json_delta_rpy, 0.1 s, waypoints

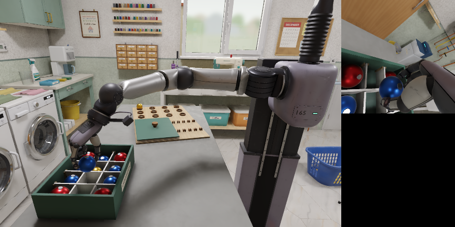R 383 -678 1004, -1 -4 -100, 82 -57 1, 27, tips 13 12 105, 12 66 105, 5 36 58, -8 35 51. Base. Camera 798 -385 1315, -93 -13 -34, -14 99 2

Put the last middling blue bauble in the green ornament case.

{"arm": {"position": {"x": -1.1, "y": -0.2, "z": 0.3}, "rotation": {"roll": 0.0, "pitch": -0.1, "yaw": 0.3}, "grip": 0.15, "thumb": {"thumb_x": 0.1, "thumb_y": 4.1, "thumb_z": -0.5}, "index": {"index_x": 0.9, "index_y": -4.4, "index_z": -0.8}, "middle": {"middle_x": 0.0, "middle_y": 0.0, "middle_z": 0.7}, "ring": {"ring_x": 0.0, "ring_y": 0.0, "ring_z": -0.1}}, "base": {"forward": 33.0, "left": 5.0, "turn_left": 0.0}}
